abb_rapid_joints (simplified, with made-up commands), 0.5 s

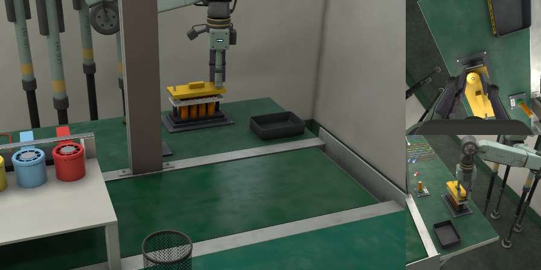R joints -53 103 78 99 75 99 83, 722 16 124, 0 0 -100, 75 -67 0, 31. Torso joints 547. Camera 1672 -971 633, -64 63 -45, 70 72 1
MoveAbsJ [-53.3,102.8,78.1,99.4,75.3,99.2,83.2], v10, fine, tool0;
g_MoveTo 31.2;
Set_torso [546.8];

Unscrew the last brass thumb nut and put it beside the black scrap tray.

MoveAbsJ [-52.9,100.9,76.6,99.5,76.8,101.0,150.6], v20, fine, tool0;
